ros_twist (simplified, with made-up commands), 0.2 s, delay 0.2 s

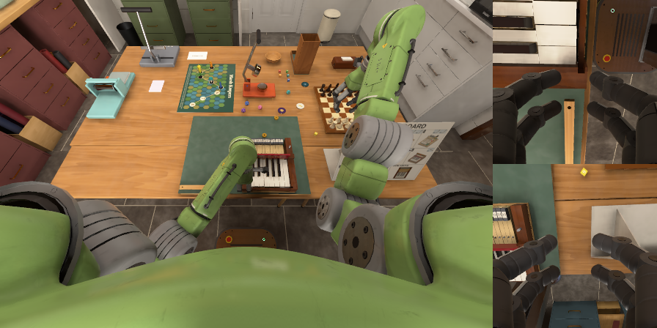R 581 -377 1103, 0 0 -100, 0 -100 0, 34, tips 18 -25 147, 18 25 147, -18 25 147, -18 -25 147. L 345 7 899, -1 -1 -100, -100 1 1, 28, tips 18 22 147, 18 -22 147, -18 -22 147, -18 22 147. Base. Head 0 63. Camera 96 -1 1567, 45 0 -89, 0 -100 0

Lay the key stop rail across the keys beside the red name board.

right_twist: {linear: {x: 0.000, y: 0.000, z: 0.000}, angular: {x: 0.00, y: 0.00, z: 0.00}}
right_gripper: {position: 0.034}
right_thumb: {thumb_x: 0.000, thumb_y: 0.000, thumb_z: 0.000}
right_index: {index_x: 0.000, index_y: 0.000, index_z: 0.000}
right_middle: {middle_x: 0.000, middle_y: 0.000, middle_z: 0.000}
right_ring: {ring_x: 0.000, ring_y: 0.000, ring_z: 0.000}
left_twist: {linear: {x: 0.012, y: 0.216, z: -0.004}, angular: {x: 0.00, y: 0.00, z: 0.00}}
left_gripper: {position: 0.028}
left_thumb: {thumb_x: 0.000, thumb_y: 0.000, thumb_z: 0.000}
left_index: {index_x: 0.000, index_y: 0.000, index_z: 0.000}
left_middle: {middle_x: 0.000, middle_y: 0.000, middle_z: 0.000}
left_ring: {ring_x: 0.000, ring_y: 0.000, ring_z: 0.000}
cmd_vel: {linear: {x: 0.000, y: 0.000}, angular: {z: 0.00}}
head: {pan: 0.00, tilt: 0.00}
